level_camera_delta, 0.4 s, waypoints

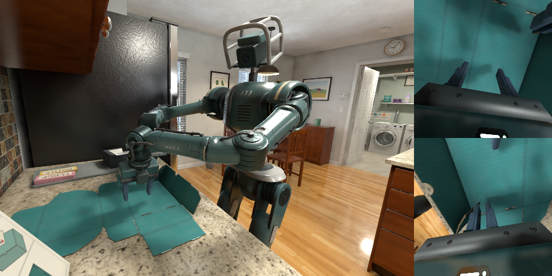R -212 291 709, 0 100 0, -83 0 -55, 12. L -220 308 574, -17 95 26, 83 0 56, 63. Base. Camera 1266, 1 19 98, 100 -3 0

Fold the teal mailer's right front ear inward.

R452532469500500500547 L589455479481499487447 B500500500
